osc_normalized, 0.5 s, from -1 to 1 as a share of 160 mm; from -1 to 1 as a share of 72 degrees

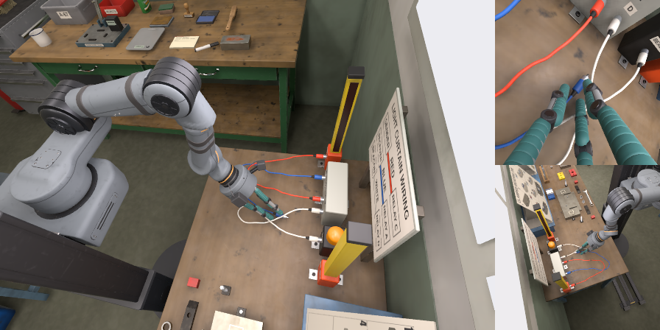R 196 -466 25, -10 -61 -79, -13 -78 62, 28. Base. Camera -110 -546 794, 51 22 -83, 20 -97 -13

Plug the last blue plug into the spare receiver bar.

[-0.016, -0.065, -0.025, 0.000, 0.000, 0.000, 0.57, 0.000, 0.000, 0.000]
